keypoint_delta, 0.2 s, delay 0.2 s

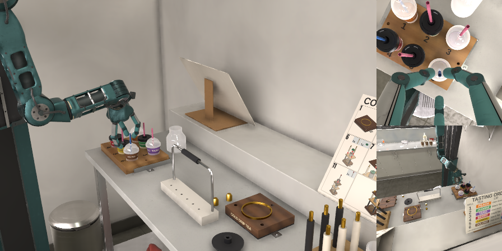R -241 608 1482, 17 94 29, 52 16 -84, 43, tips 0 -18 152, 15 8 153, -48 28 152. Base. Camera 736, -1 36 93, 100 3 0

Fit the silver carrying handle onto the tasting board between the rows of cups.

R510477490498501501501501493t500487500i512507499m522487500 B500500500
